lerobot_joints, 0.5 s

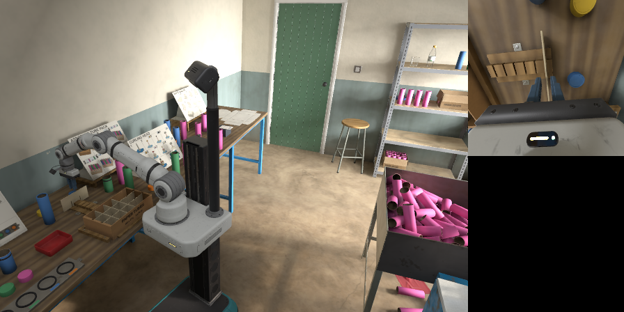R joints 81 64 53 0 63 -93, 174 -716 124, 0 0 -100, 20 -98 0, 18. Torso joints 590. Base. Camera 837 917 1057, -73 -53 -43, -59 81 1
{"j1.pos": 80.9, "j2.pos": 64.2, "j3.pos": 52.6, "j4.pos": -0.2, "j5.pos": 63.0, "j6.pos": -92.5, "grip.pos": 16, "t1.pos": 590.3, "forward.pos": 0.0, "left.pos": 0.0, "turn_left.pos": 0.0}

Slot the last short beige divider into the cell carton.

{"j1.pos": 80.9, "j2.pos": 68.0, "j3.pos": 52.2, "j4.pos": -0.2, "j5.pos": 59.5, "j6.pos": -93.0, "grip.pos": 16, "t1.pos": 590.3, "forward.pos": 0.3, "left.pos": 0.0, "turn_left.pos": 0.0}
